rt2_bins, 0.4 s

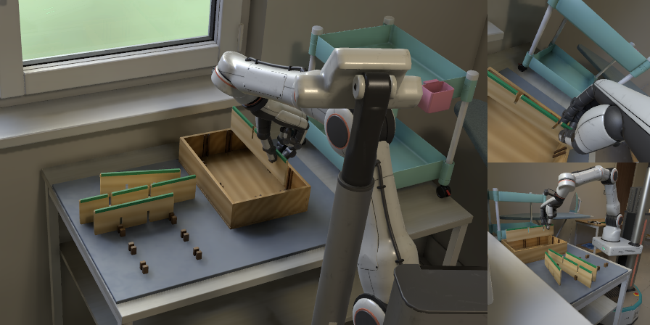R 650 142 900, 2 -6 -100, 39 -92 6, 0, tips 22 57 177, 34 78 178, 9 77 178, -14 61 80, -31 60 72. Base. Camera -988 449 1945, 83 -12 -54, -8 -99 9

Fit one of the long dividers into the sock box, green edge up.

0 130 129 120 128 129 129 255 128 128 128 128 128 128 128 128 128 128 128 128 128 128 128 128 128 128
